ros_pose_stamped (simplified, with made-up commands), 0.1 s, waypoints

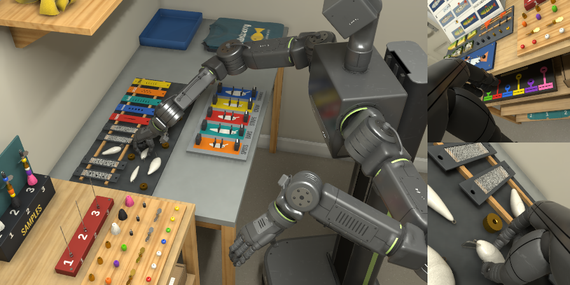R 655 -208 843, 4 -1 -100, 98 -22 4, 7, tips 12 26 104, 13 54 105, 5 37 58, -8 34 53, -17 33 47. L 381 390 1072, 0 0 -100, -99 -17 0, 81, tips 13 10 103, 18 -89 104, 3 -90 105, -11 -90 102, -24 -88 86. Base. Camera 519 1006 1963, -7 -74 -67, -99 11 -2
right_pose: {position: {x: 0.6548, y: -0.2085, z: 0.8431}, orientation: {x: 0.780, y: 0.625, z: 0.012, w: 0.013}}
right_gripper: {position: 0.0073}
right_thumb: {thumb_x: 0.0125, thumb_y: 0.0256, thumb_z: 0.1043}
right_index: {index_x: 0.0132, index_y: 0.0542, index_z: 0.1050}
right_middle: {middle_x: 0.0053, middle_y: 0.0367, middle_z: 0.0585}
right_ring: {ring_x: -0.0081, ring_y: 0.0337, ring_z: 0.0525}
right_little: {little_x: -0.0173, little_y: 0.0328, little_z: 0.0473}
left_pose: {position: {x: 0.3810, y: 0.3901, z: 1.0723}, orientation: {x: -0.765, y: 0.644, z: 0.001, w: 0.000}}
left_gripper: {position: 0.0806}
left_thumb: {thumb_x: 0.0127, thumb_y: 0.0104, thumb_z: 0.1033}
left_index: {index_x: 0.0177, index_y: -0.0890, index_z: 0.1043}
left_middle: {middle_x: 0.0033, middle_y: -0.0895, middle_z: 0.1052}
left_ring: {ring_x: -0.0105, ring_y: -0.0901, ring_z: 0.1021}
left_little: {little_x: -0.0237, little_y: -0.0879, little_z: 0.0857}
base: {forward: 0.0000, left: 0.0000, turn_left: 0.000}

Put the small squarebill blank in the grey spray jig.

right_pose: {position: {x: 0.6550, y: -0.2084, z: 0.8463}, orientation: {x: 0.780, y: 0.626, z: 0.011, w: 0.013}}
right_gripper: {position: 0.0000}
right_thumb: {thumb_x: 0.0134, thumb_y: 0.0374, thumb_z: 0.1007}
right_index: {index_x: 0.0147, index_y: 0.0430, index_z: 0.1014}
right_middle: {middle_x: 0.0052, middle_y: 0.0367, middle_z: 0.0570}
right_ring: {ring_x: -0.0082, ring_y: 0.0338, ring_z: 0.0514}
right_little: {little_x: -0.0166, little_y: 0.0327, little_z: 0.0464}
left_pose: {position: {x: 0.3811, y: 0.3898, z: 1.0723}, orientation: {x: -0.765, y: 0.644, z: 0.002, w: 0.001}}
base: {forward: 0.0001, left: -0.0002, turn_left: 0.000}
